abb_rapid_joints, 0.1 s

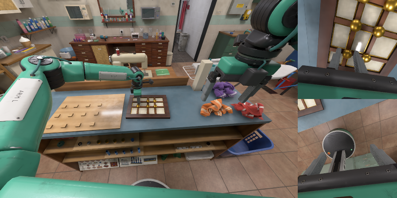R joints 120 54 -83 126 -56 104 -103, 386 -219 314, 0 0 -100, 0 -100 0, 110. L joints 100 25 -113 86 -79 72 -24, 644 110 31, 0 0 -100, -99 -14 0, 31. Torso joints 594. Base. Camera 138 4 530, 72 5 -69, 6 -100 0
T_ROB_R: MoveAbsJ [120.1,53.9,-82.5,125.8,-56.2,104.2,-102.7], vmax, fine, tool0;
T_ROB_R: g_MoveTo 110.0;
T_ROB_L: MoveAbsJ [100.0,24.8,-112.9,86.5,-79.4,72.0,-23.7], vmax, fine, tool0;
T_ROB_L: g_MoveTo 30.7;
Set_torso [594.5];
Set_base [0.0,0.0,0.0];

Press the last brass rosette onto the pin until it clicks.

T_ROB_R: MoveAbsJ [120.2,54.0,-82.5,125.8,-56.2,104.2,-102.6], vmax, fine, tool0;
T_ROB_L: MoveAbsJ [100.5,25.0,-112.7,86.9,-79.2,72.4,-23.6], vmax, fine, tool0;
T_ROB_L: g_MoveTo 36.7;
Set_base [0.0,-0.1,0.0];
